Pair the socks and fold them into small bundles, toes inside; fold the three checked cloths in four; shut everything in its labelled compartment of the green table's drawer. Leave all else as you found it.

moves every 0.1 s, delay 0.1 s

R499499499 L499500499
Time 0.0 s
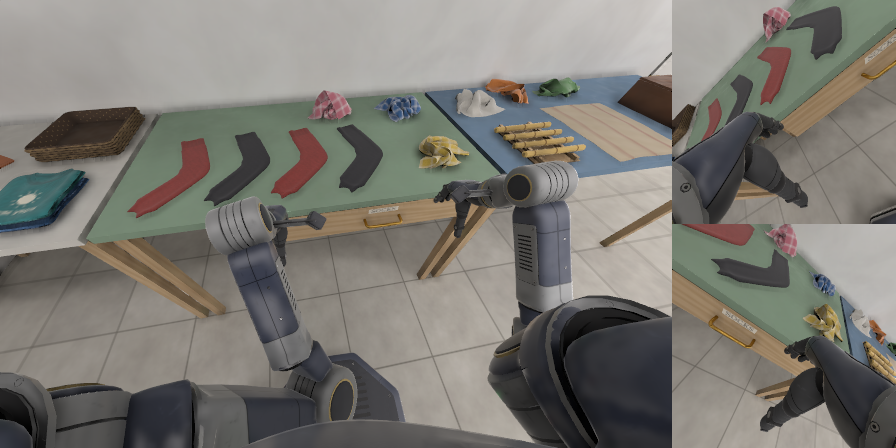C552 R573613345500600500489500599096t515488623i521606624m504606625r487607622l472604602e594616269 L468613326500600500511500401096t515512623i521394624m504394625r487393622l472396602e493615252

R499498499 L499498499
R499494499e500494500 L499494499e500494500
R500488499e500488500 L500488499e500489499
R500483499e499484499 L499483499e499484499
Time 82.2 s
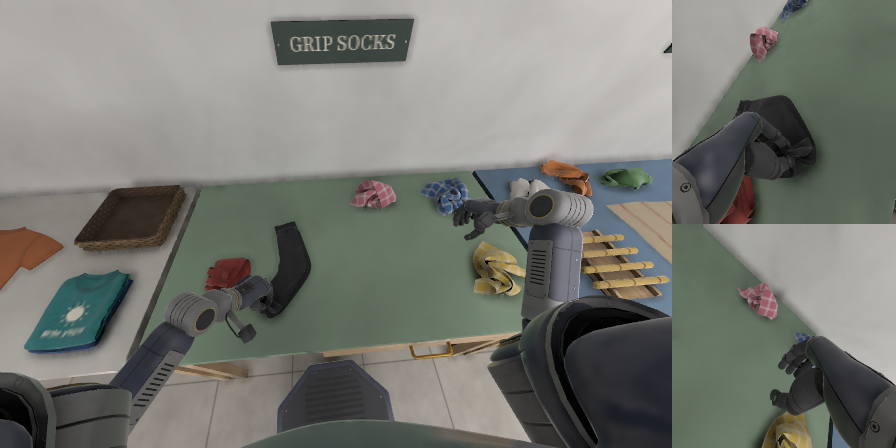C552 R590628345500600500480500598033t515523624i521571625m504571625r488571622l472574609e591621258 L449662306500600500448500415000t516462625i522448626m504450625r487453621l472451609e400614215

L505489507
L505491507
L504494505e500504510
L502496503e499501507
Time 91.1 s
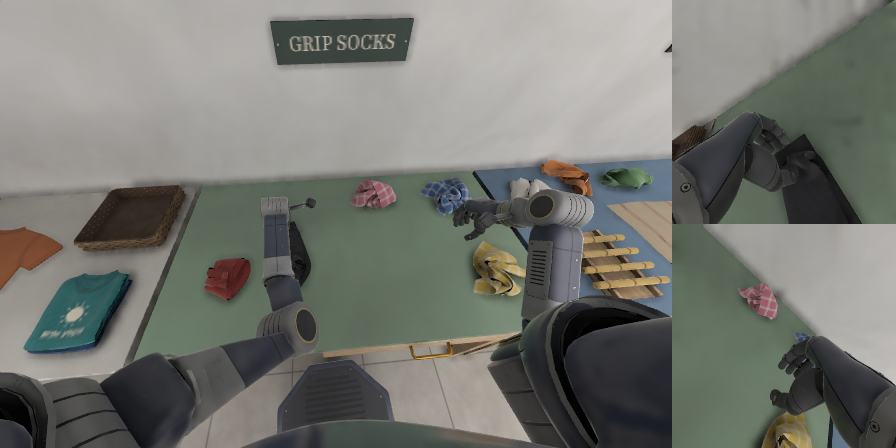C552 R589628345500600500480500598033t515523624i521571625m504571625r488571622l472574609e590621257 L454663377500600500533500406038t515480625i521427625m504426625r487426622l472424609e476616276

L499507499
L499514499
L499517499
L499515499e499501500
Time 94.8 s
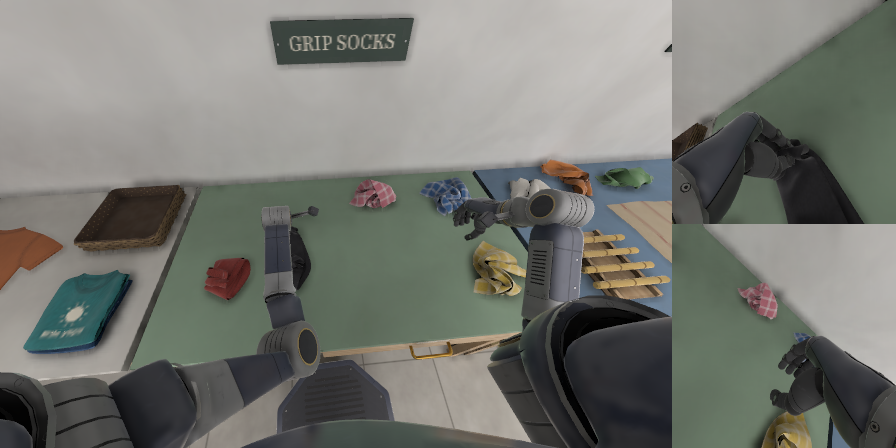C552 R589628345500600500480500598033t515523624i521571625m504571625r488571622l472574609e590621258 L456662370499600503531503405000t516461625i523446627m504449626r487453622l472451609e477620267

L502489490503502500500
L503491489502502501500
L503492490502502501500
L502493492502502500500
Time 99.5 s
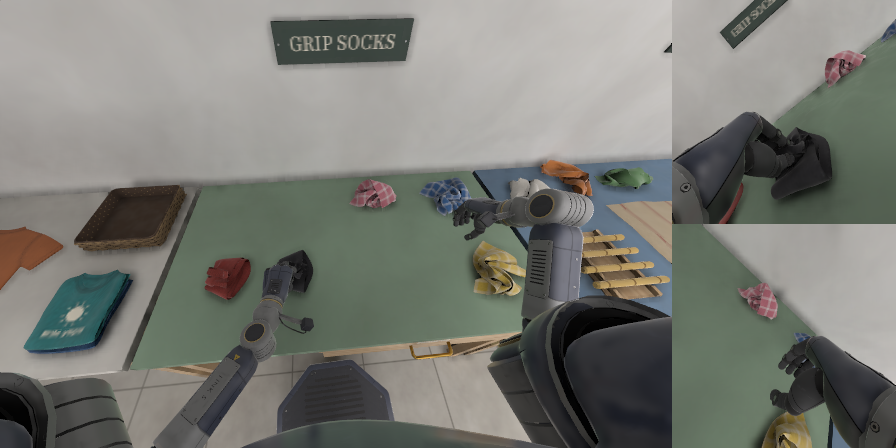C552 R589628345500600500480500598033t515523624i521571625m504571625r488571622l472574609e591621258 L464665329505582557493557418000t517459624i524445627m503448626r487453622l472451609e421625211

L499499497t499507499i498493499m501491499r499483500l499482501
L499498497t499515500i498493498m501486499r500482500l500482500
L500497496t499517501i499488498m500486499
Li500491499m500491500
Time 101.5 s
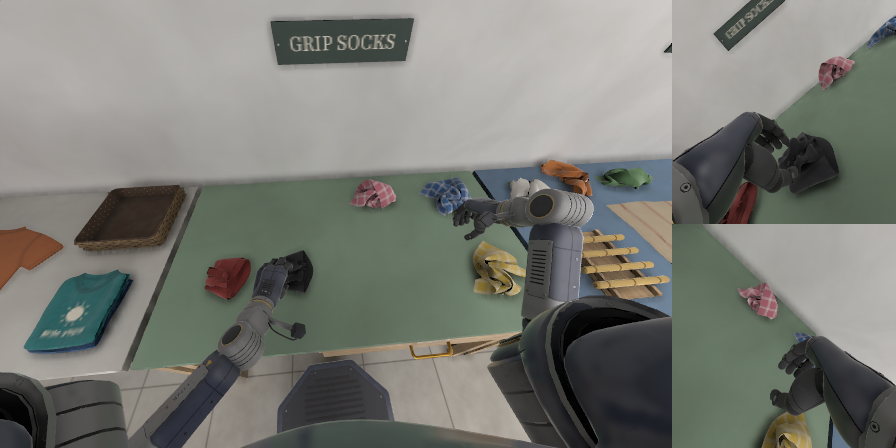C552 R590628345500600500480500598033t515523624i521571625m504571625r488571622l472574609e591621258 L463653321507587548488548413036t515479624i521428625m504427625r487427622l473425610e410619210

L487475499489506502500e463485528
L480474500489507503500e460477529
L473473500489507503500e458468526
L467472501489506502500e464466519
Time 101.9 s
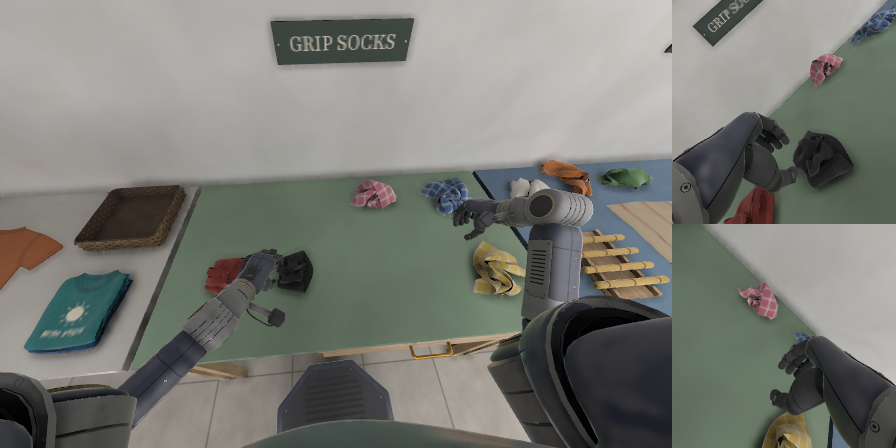C552 R590628345500600500480500598033t515523624i521571625m504571625r488571622l472574609e591621258 L456643320507594533478533408037t515479624i521428625m504427625r487427622l473425610e395612220

L465472502489505502500e473471511
L469476501491505501500e483477506
L477482501494504501500e489484503
L487491500
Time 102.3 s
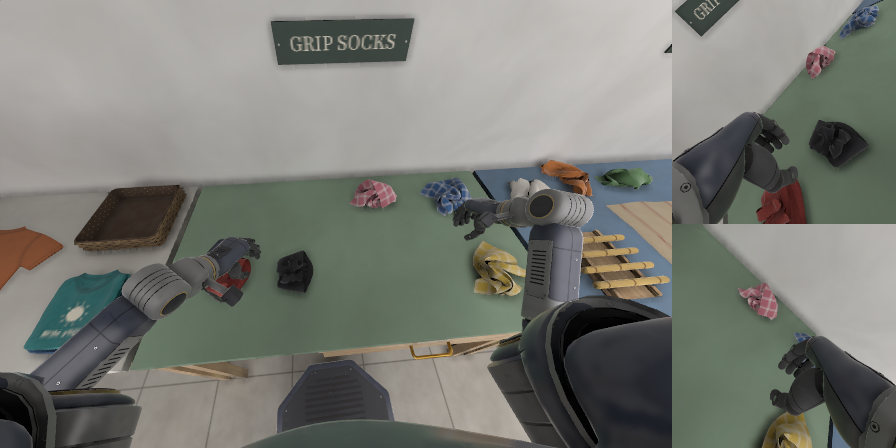C552 R590628345500600500480500598033t515523624i521571625m504571625r488571622l472574609e591621258 L442632321506598518469519407037t515479624i521428625m504427625r487427622l473425610e383599226

L496497499499500500500
hold
hold
hold
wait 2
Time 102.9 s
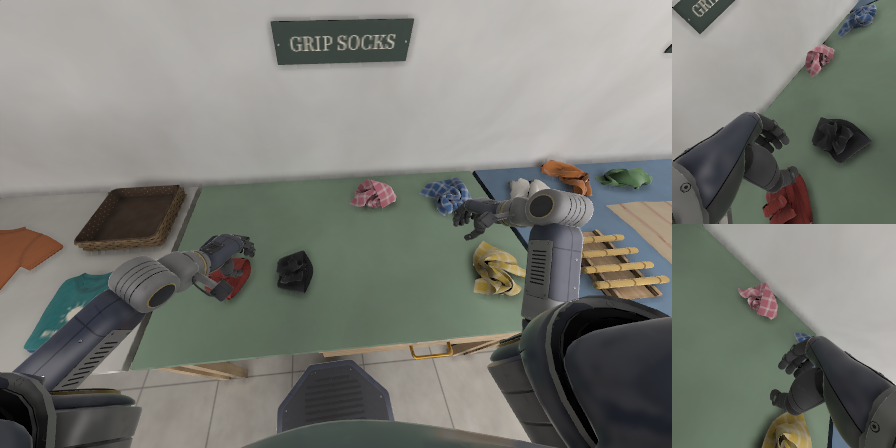C552 R590628345500600500480500598033t515523624i521571625m504571625r488571622l472574609e591621258 L440630321506598516469517407037t515479624i521428625m504427625r487427622l473425610e381597227

L501500499
hold
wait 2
B500498500
B499492500
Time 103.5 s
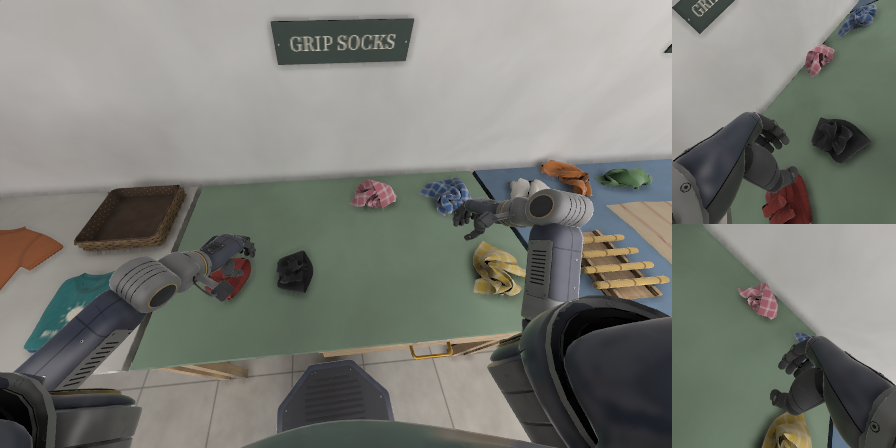C552 R590628345500600500480500598033t515523624i521571625m504571625r488571622l472574609e591621258 L440631321506598516469517407037t515479624i521428625m504427625r487427622l473425610e381597227

B497483499
B495474498
B494466498
B493459498
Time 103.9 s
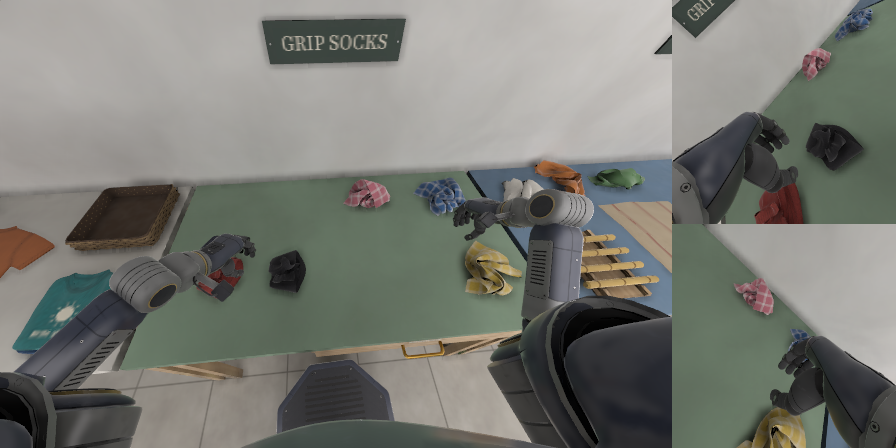C552 R590627345500600500480500598033t515523624i521571625m504571625r488571622l472574609e590621258 L441631321506598516469517407037t515479624i521428625m504427625r487427622l473425610e381597227

B491452498
B490446498
B490441498
B489438497
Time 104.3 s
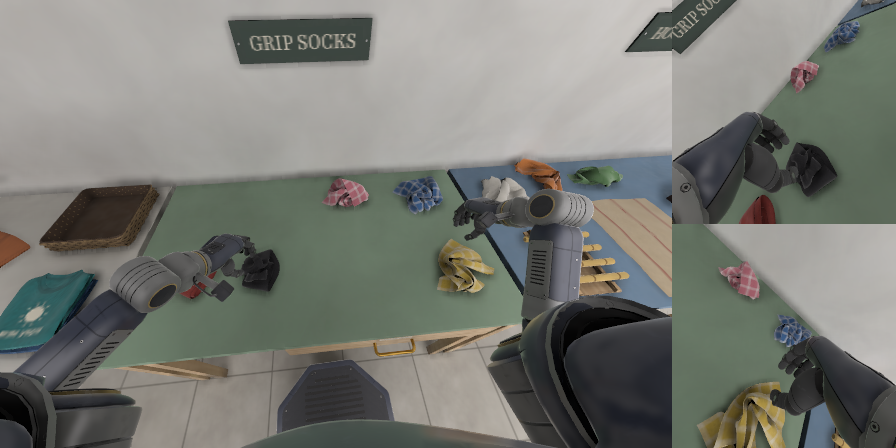C552 R590627345500600500480500598033t515523624i521571625m504571625r488571622l472574609e588621258 L440631321506598516469517407037t515479624i521428625m504427625r487427622l473425610e379597227

B488436497
B488434497
B488434497
B488435497
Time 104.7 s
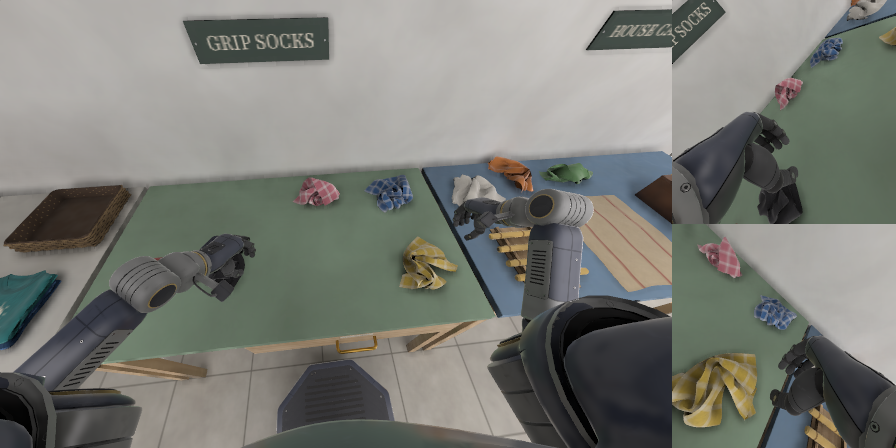C552 R590628345500600500480500598033t515523624i521571625m504571625r488571622l472574609e587621258 L440631321506598516469517407037t515479624i521428625m504427625r487427622l473425610e378597227

B489437497
B490441497
B490446497
B491451498
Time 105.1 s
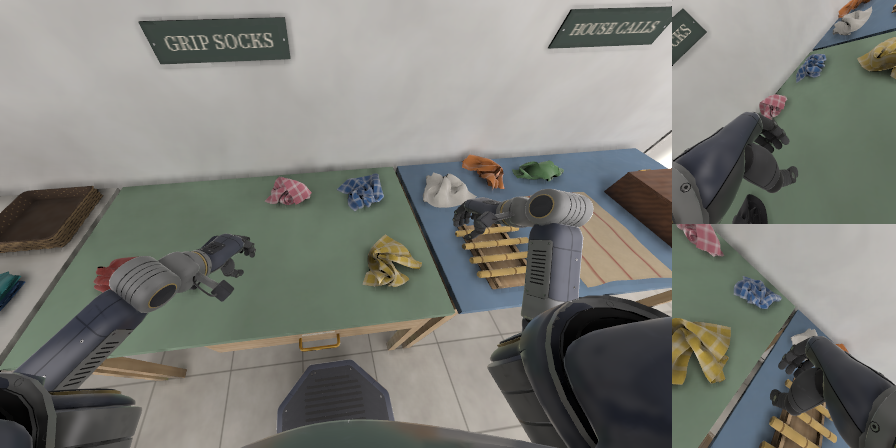C552 R589628345499600500480500598033t515523624i521571625m504571625r488571622l472574609e587621258 L440630321505599516469517407037t515479624i521428625m504427625r487427622l473425610e377597227

B493457498
B494465498
B495473499
B497481499
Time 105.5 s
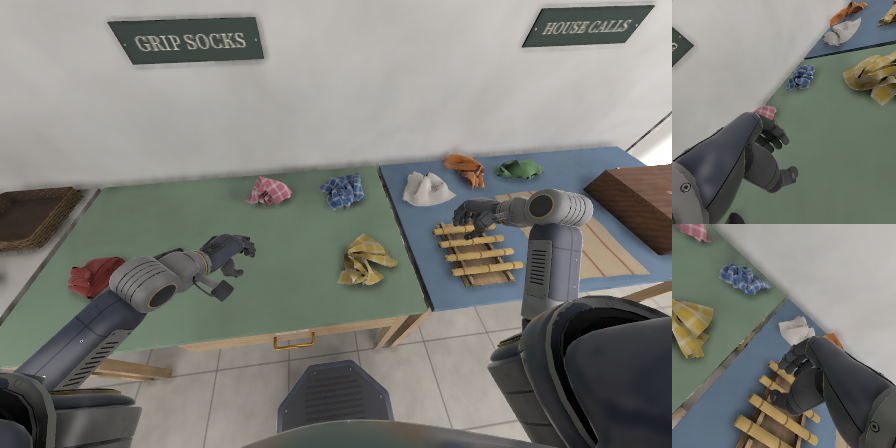C552 R589628345499600500480500598033t515523624i521571625m504571625r488571622l472574609e588621258 L439630321505599516469517407037t515479624i521428625m504427625r487427622l473425610e379597227

B498490499
hold
hold
hold
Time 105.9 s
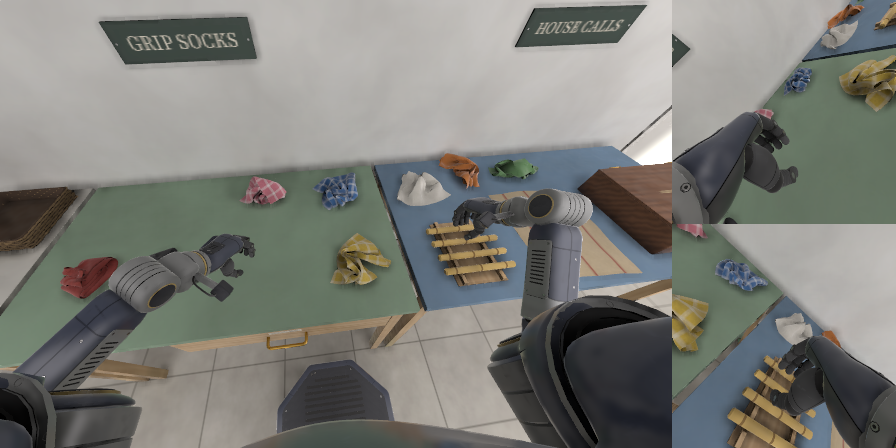C552 R589628345500600500480500598033t515523624i521571625m504571625r488571622l472574609e590621258 L440631321505598516469517407037t515479624i521428625m504427625r487427622l473425610e381597227

hold
hold
hold
Le510515497
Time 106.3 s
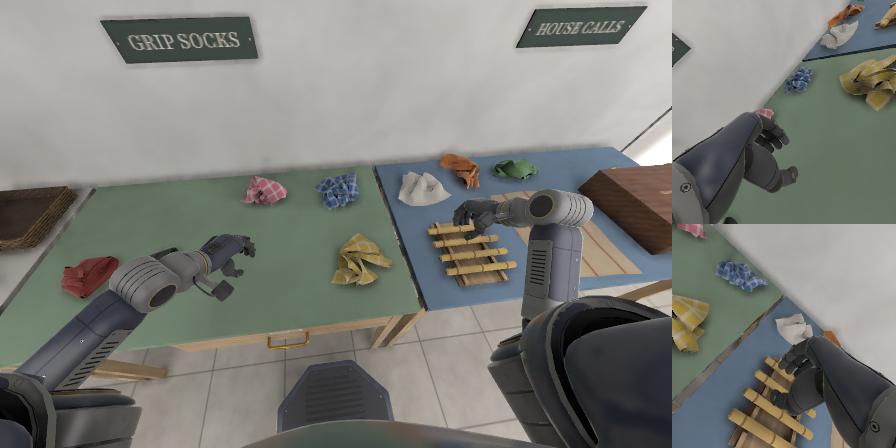C552 R590628345500600500480500598033t515523624i521571625m504571625r488571622l472574609e591621258 L440631321506598516469517407037t515479624i521428625m504427625r487427622l473425610e381597227

Le521529494
Le527533495
Le529532496
Le531531498
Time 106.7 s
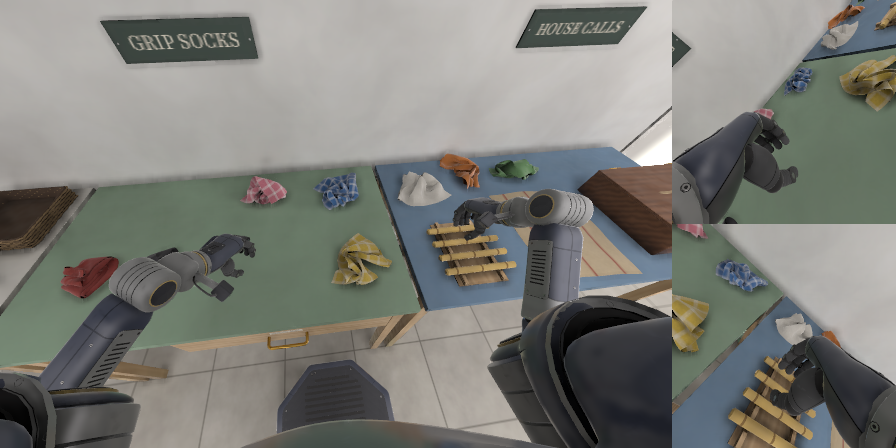C552 R590628345500600500480500598033t515523624i521571625m504571625r488571622l472574609e591621258 L440631321506598516469517407037t515479624i521428625m504427625r487427622l473425610e389607225

Le532529500
Le534527502
Le536525503
Le537523505
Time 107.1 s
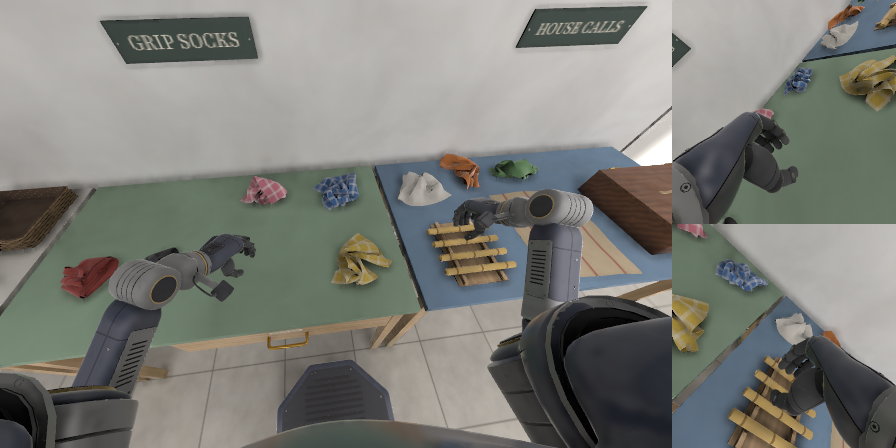C552 R590628345500600500480500598033t515523624i521571625m504571625r488571622l472574609e591621258 L440631321506598517469518407037t515479624i521428625m504427625r487427622l473425610e403620224

L499500499e538521507
Le539518509
Le539515510
Le539512511
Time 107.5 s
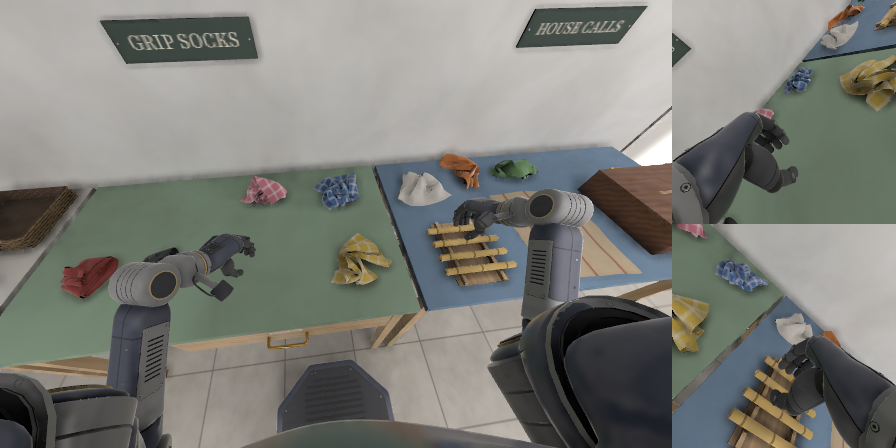C552 R590628345500600500480500598033t515523624i521571625m504571625r488571622l472574609e591621258 L440631321506598517469518407037t515479624i521428625m504427625r487427622l473425610e420629226

Le538510512
R499500499t500502500i500497500m500498500r500498500l500498500 Lt500498500i500501500m500502500r500503500l500501500e534507512
R493502501t500504500m500499500l500497500 L503508500499502501500t500497500m499500500r500504500l500504500e530504509
R485504504500499500500t500501500m500499500r500498500l500498500 L506519502497505502500t501488498i500505499m500502499e534502508
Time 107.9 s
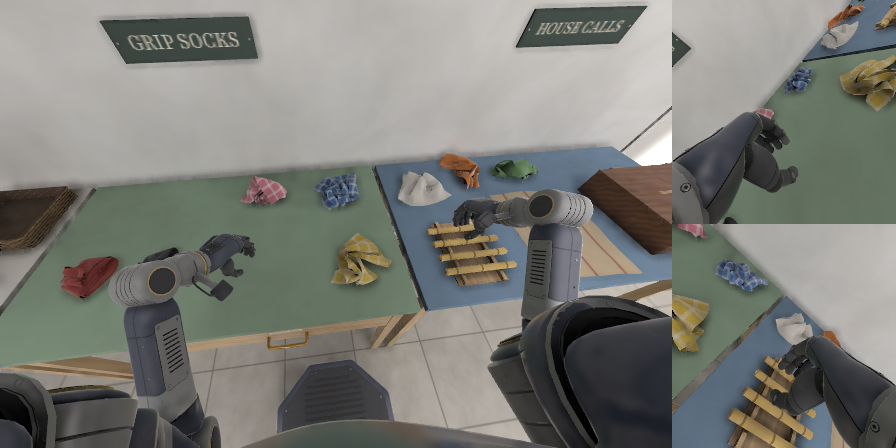C552 R589628345500600500480500598031t515524624i521569625m504570625r488570622l472573609e591621258 L440631321506598516468517407035t515478624i521428625m504428625r487428622l473425610e437633231

R479506507t500504499i500497499m500499500l500499500 L508527504496507502500t500497500i500503500m500503500e548500513
R475508509500499500500t499500500i501500500 L512531505496508502500t501491499i500504500e542498511
R472509510t500500501i500501500 L514532505496509502500t499504501i500500501m500502501
R467510511500499500500 L519533505495512503500t500494499i500503500m500501500e502500500
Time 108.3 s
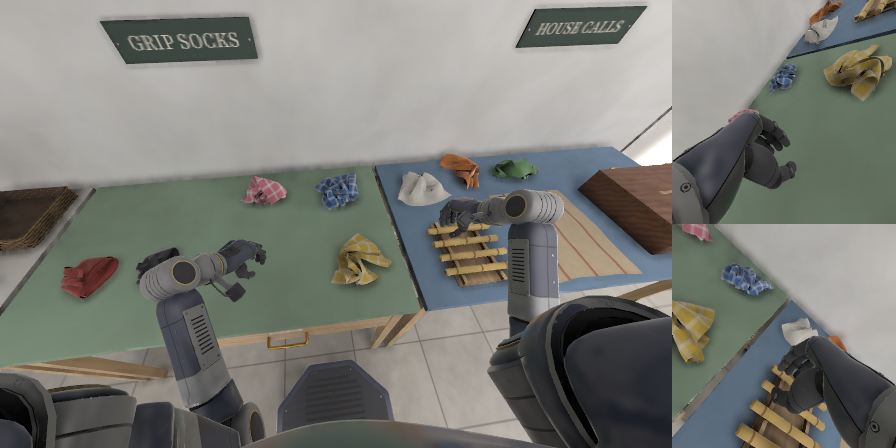C552 R580631349500600500479500598027t515526624i521567625m504569625r488569622l472571609e588622260 L444643323504599510458511410023t516470623i521432625m504431625r487431622l473429610e454633236

R463511511 L521530505494512503500t499505501i500499500e499500504
R462511512500499500500 L524521504494512503500e510499511
R461512512500498500500t500500499 L528511504496511503500e518497513
R459512513 L534503504498509502500e515497507
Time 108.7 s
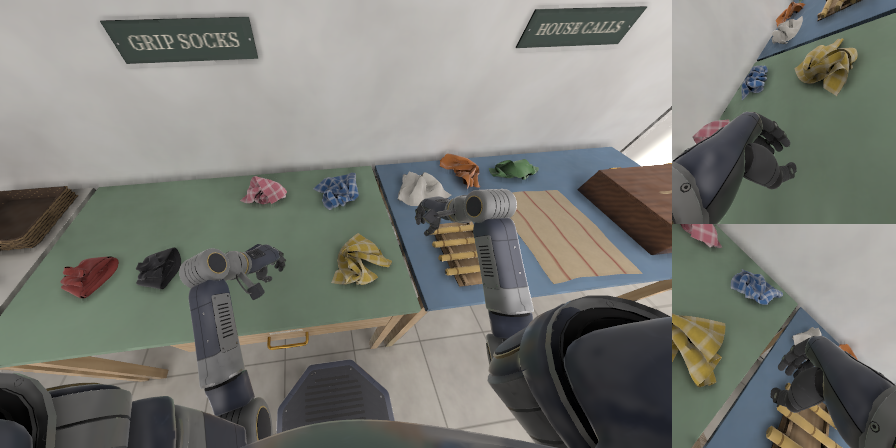C552 R564636355500600499477501597028t515525625i521568625m504569625r488569622l472571609e585624264 L455655325501600501442501419027t515473624i521432625m504432625r487431622l473429610e457633238

R456511514501499500500 L540500503500508500500e511498502
R454511514501499500500 L544499503501507499500e512498501
R453510514 L546499502500507500500e515496502
R454511513501499500500 L547499503500507500500e517495504
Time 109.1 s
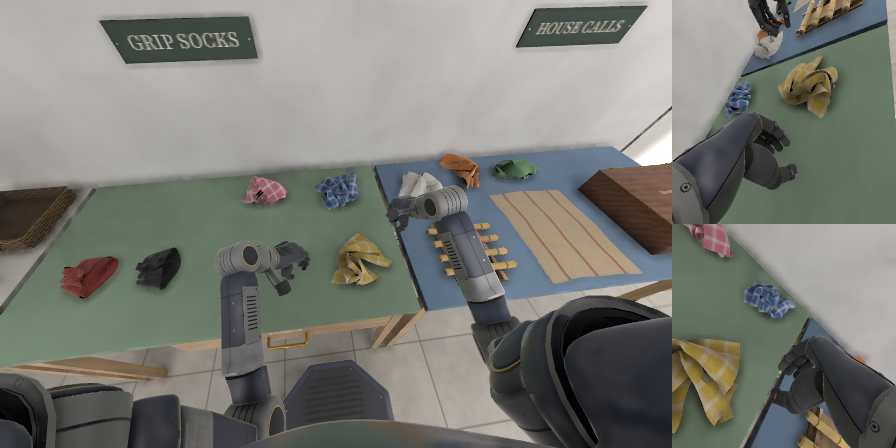C552 R545642361500600499475501597028t515525624i521568625m504569625r488569622l472571609e581624271 L473655327500600500432500427028t515474624i521431625m504432625r487431622l473429610e463632240

R458512512 L546499503500507499500e518494504
R465513509500499500500 L542500502500507499500e518494505
R471514506 L535500501501507500500e515494505
R479516503 L527501500501506500500
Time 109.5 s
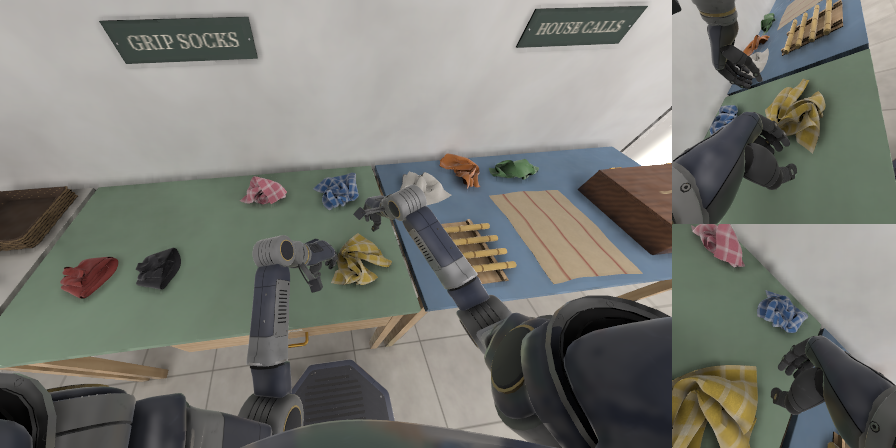C552 R528648366500600499474501597028t515525624i521569625m504569625r488569622l472571609e577622280 L492656328500600499425499434028t515474624i521431625m504432625r487431622l473429610e470629241

R487518500501499501500 L519503500500505500500
R491521498 L514508500500504500500
R494522498 L510512500500504499500
R496519499 L506512499500503499500
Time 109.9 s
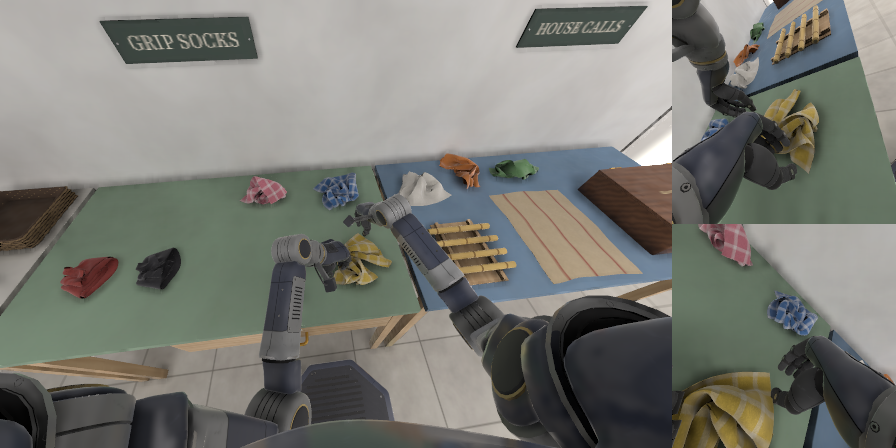C552 R522657367499600500473500596028t515525624i521569625m504569625r488569622l472571609e573623280 L501658329499600500420499440028t515474624i521431625m504432625r487431622l473429610e474628243

R498514499 L503509500
R499506499 L501505499
L499501499501500500500
hold
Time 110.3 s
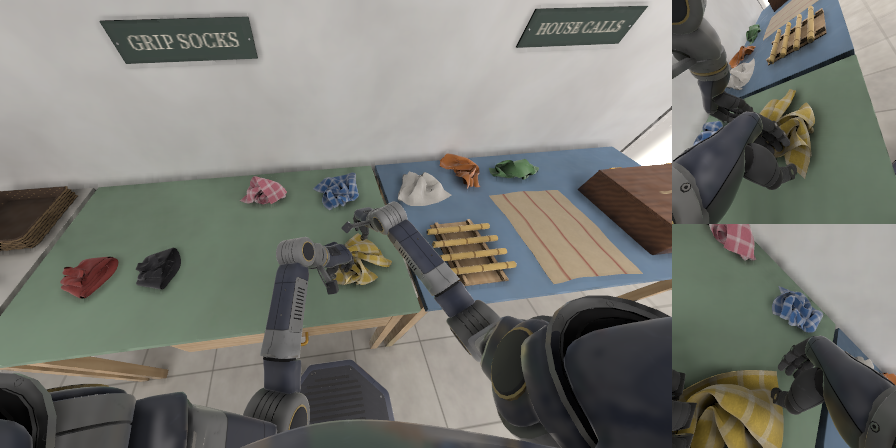C552 R521662367499600500473500596028t515525624i521569625m504569625r488569622l472571609e572625278 L502662329500600500419500442028t515474624i521431625m504432625r487431622l473429610e473628242

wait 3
L499499499
hold
hold
R499501500i500499500m500499500r500498500l500498500 L497500497t500498500i500501500m500501500r500502500l500501500
R499502500t500502500 L494502496t501497499m500500501r500505500l500505500
R498502501t501510498i500495499m500498499 L492503495t501491498i500504499m500502500r500505500
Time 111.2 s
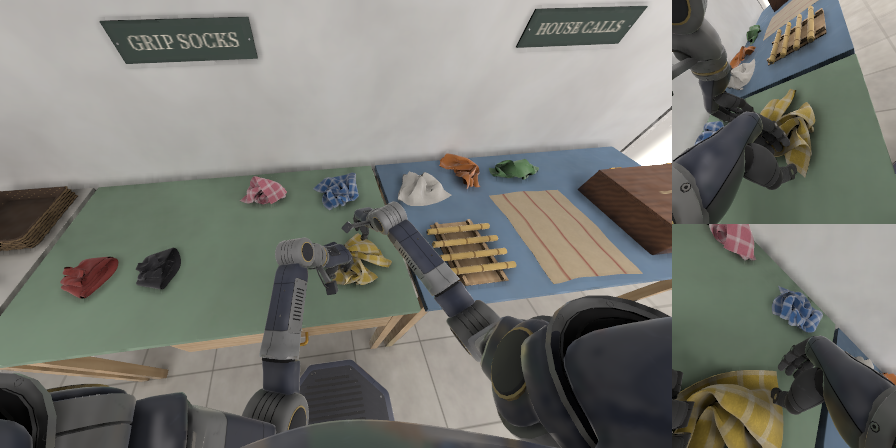C552 R521662367499600500473500596028t515525624i521568625m504568625r488569622l472571609e572625278 L501662329500600500419500442028t515474624i521431625m504432625r487431622l473429610e472629242

R498503502t500502500i500499500m500499500 L492504494t500498500i500501500m500499500r500504500l500504500
R498505502t501508498i500495499m500497499 L493505495t500494499i500503500m500502499
R499506501t500498500i500501500m500500501 L495505496t500504501i500500501m500501500r500497500l500498500
R499506500t500506499i500497499m500499500 L497506498t500499500i500501500r500501500l500502500
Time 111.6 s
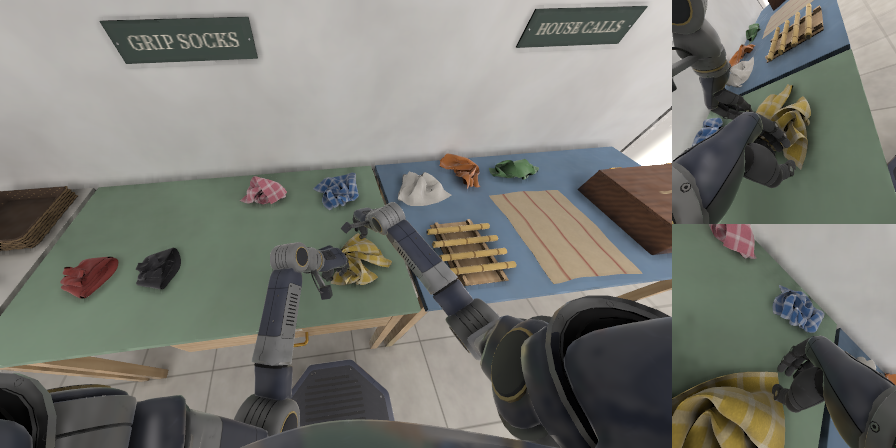C552 R521664368499600500473500596020t516531623i521565625m504566625r488567622l472569609e572625279 L498664327500600500419500442021t515469624i521434625m504432625r487436622l473434610e469630240

R499506499t499494502i500502501m500501501 L500506499t500505501i500499500r500497500l500497500
R500506499 L502507500
R500507499 L504507501
R500507499t500498500 L504507502
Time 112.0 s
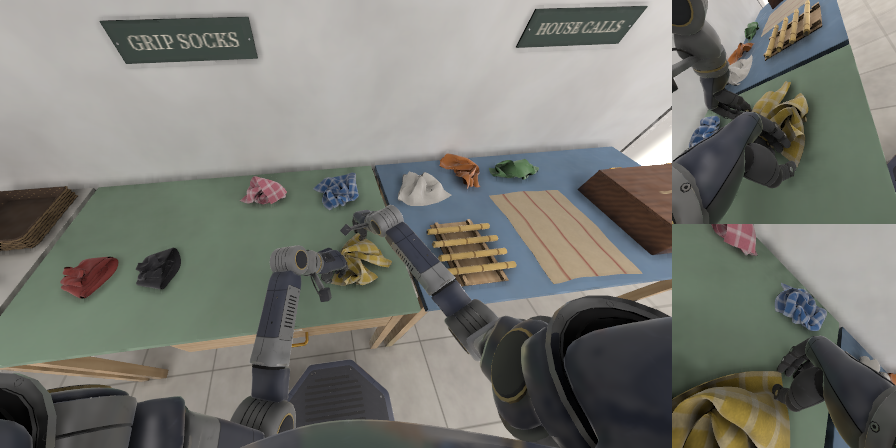C552 R521667369499600500473500596022t515529624i521565625m504567625r488567622l472569609e571625278 L498667327500600500419500442023t515471624i521434625m504434625r487434622l472432610e467631239

R499507499 L503507502
R499505499 L502506501e507498502
R499503499 L502504501e506498501
R500502499 L501502500
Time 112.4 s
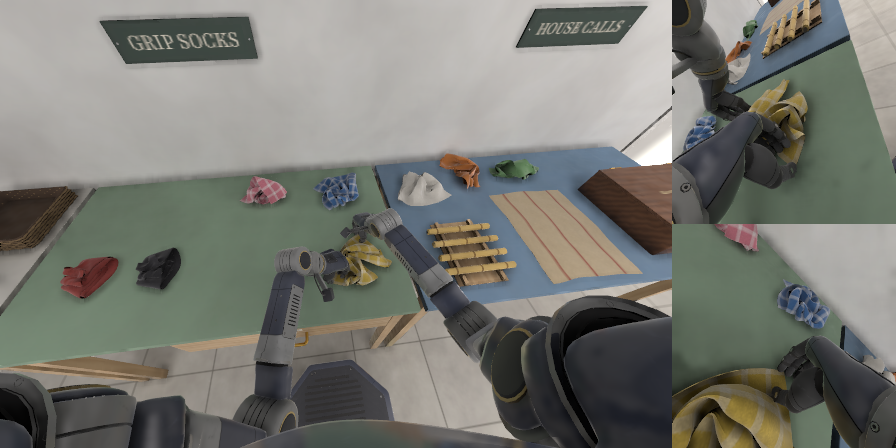C552 R521670369499600500473500596024t515527624i521566625m504567625r488567622l472569609e571625278 L500670328500600500419500442023t515472624i521434625m504434625r487433622l472431610e469630240

hold
L499502499i500498501
hold
Rt500503501i500496500m500495500r500496500l500495500 Lt500496500i500501501m500503500r500505500l500505500
Rt500504501i500495500r500495500 Lt500495500i500503500m500504500r500506500l500506500
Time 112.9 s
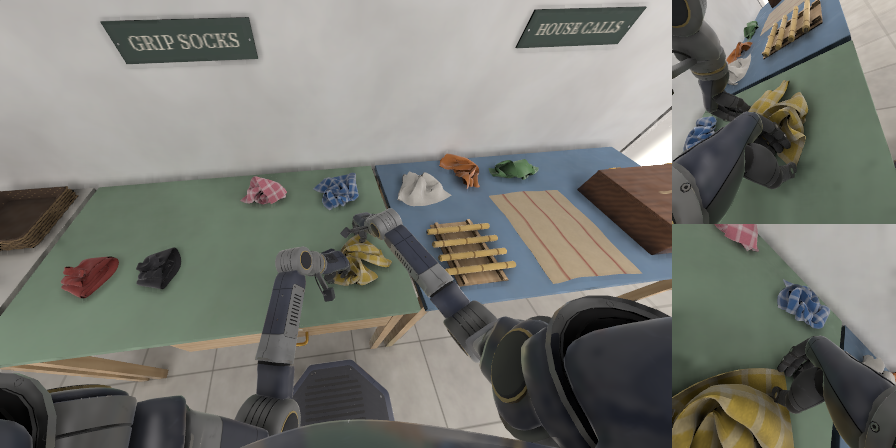C552 R521670369499600500473500596024t515527624i521566625m504567625r488567622l472569609e571625278 L500670328500600501419501442023t515473624i521436625m504434625r487433622l472431610e469630241

Rt500505500i500494500m500494500r500495500l500494500 Li500504500m500504500r500506500l500506500
R500503499t500507500i500494500m500494500r500495500l501494500 Lt500496500i500504500m500504500r500506500l500506499
Rt500507500i500494500m500494500r500495500l501494500 Lt500496500i500504500m500504500r500506500l500506500
Rt500507500i500494500m500494500r500495500l500494500 Lt500496500i500504500m500504500r500506500l500506500
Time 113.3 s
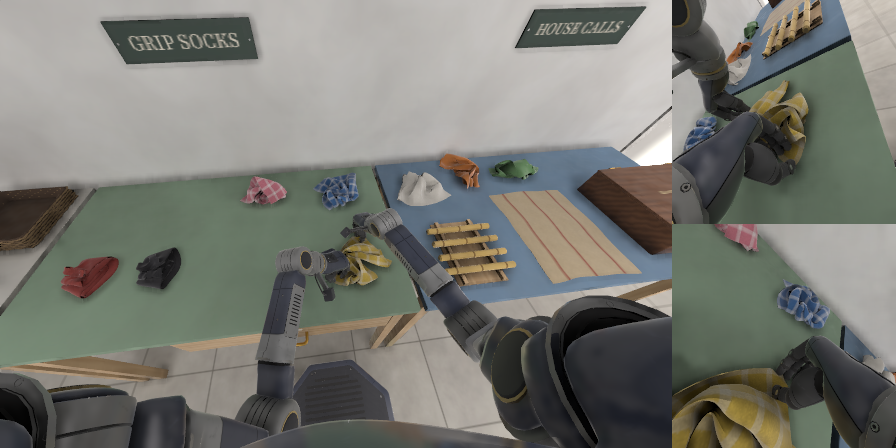C552 R521670369499600500473500596013t515531625i521558626m504559626r488560622l472561609e571625278 L500670329500600501419501442013t515467624i521440625m504439625r487441622l472439609e469630241

Rt500508499i500494500m500494500r500494500l500495500 Lt500496500i500504500m500504500r500506499l500505500
Rt501508499i500494500m500494500r500494500l500495500 Lt500495500i500504500m500504500r500506499l500506500
Rt501508499i500493498m500494499r500494500l500494500 Lt500495500i500505500m500505500r500506500l500506500
Rt501503499r500494500l500494500 Lt500495500i500505500m500505500r500505500l501506500
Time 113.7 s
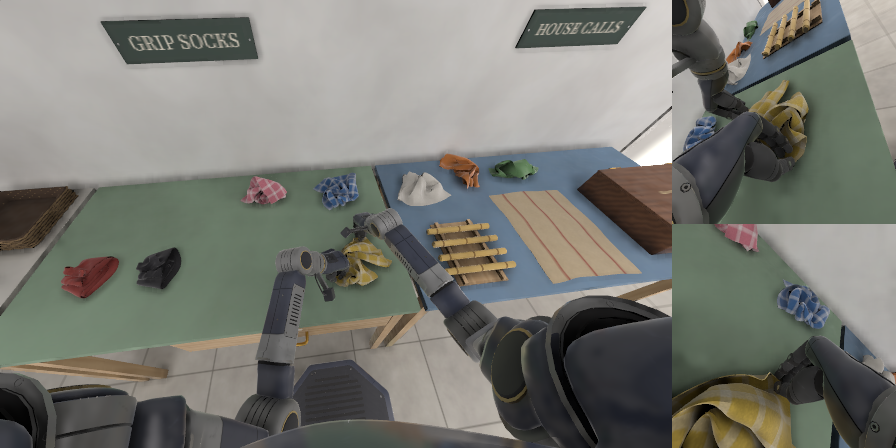C552 R521670369499600500473500596001t514536625i521553626m504552626r487553622l472554609e571625278 L500670329500600500419500442004t515463625i521444625m504444625r487449621l472446610e469630241

Rt502516495i499490497m501495498r500495500 Lt500494500i500505500m500505500
Rt504528488i499485494m501493496 Lt500493499i500506499m500505500
Rt505536482i498480491m501491494 Lt500493499i500506498m500505500
Lt500492498m500501499
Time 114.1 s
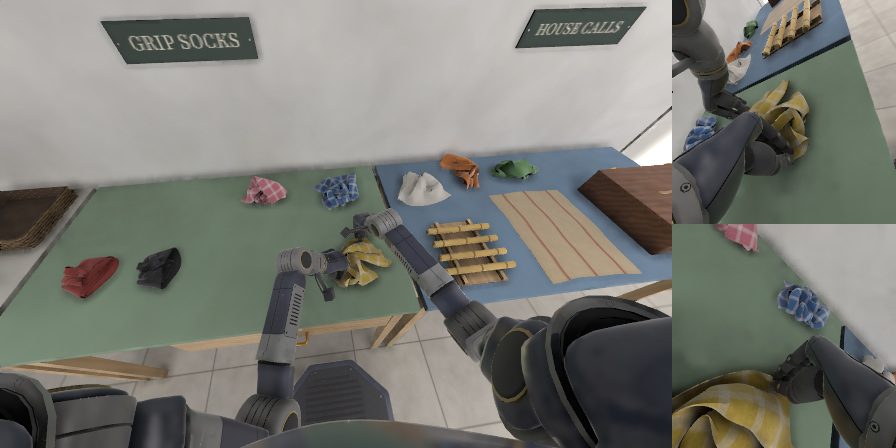C552 R521670369499600500473500596000t514538625i524550626m504550626r487547622l472549609e571625278 L500670329500600500419500442000t515459625i521449626m504450626r487453621l473451609e469630241

Rt505534483i495482492m501490495 Lt502481492i499510496m500504497
Lt504470485i498517493m501506496
Ri497480491 Lt504468483i498519492m501508496
hold
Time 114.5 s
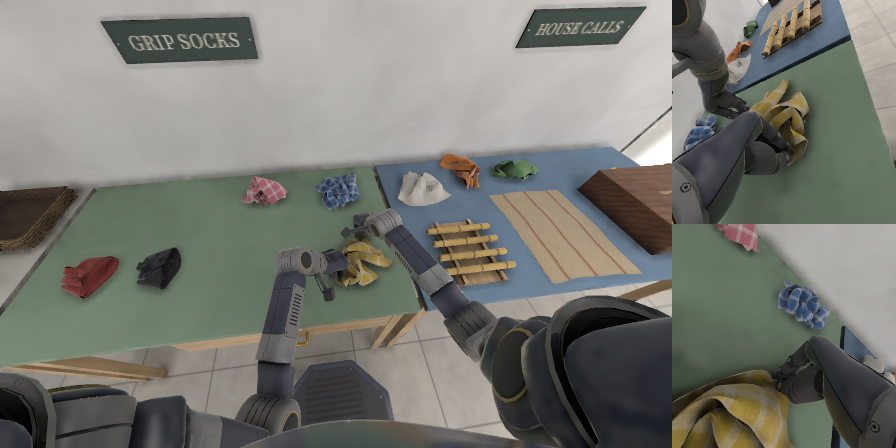C552 R521670369499600500473500596000t513539624i521551626m506550625r487547622l472549609e571625278 L500670328500600500419500442000t514454624i522449626m504451625r487453621l473451609e469630241

Li498519491
Ri497481491
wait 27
R500501499 L499500499
R500499499 L499498499
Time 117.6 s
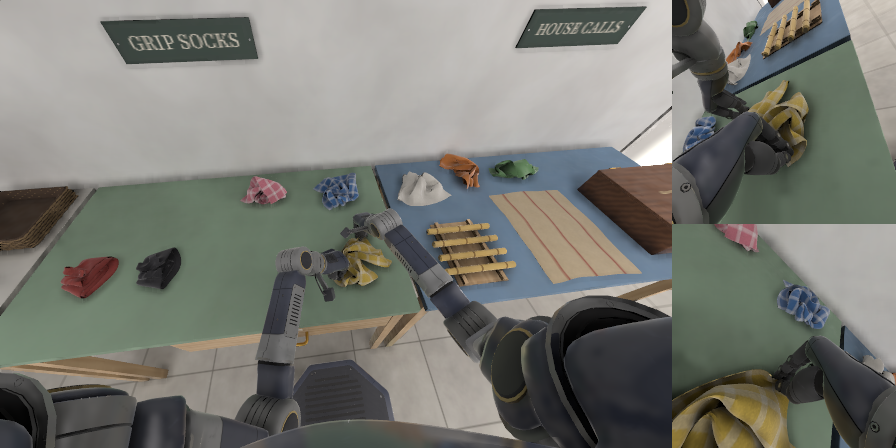C552 R521670369499600500473500596000t513539624i521551626m506550625r487547622l472549609e571625278 L500670328500600500419500442000t513454623i520449626m504451625r487453621l473451609e469630241

R500496499e503498503 L499495499
R500492499e504497504 L499493499
R500490498 L500492499
R499490498 L500492499
